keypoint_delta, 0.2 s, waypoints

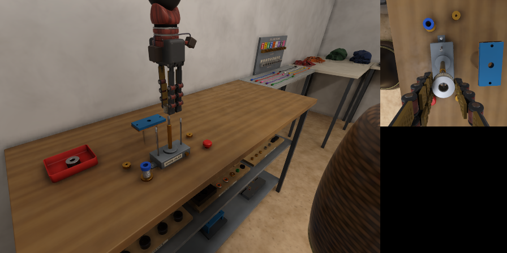R -59 214 522, 0 100 1, -67 -1 74, 36. Camera 409, 1 49 87, 100 -1 0

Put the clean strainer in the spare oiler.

R497509495495501502500501495
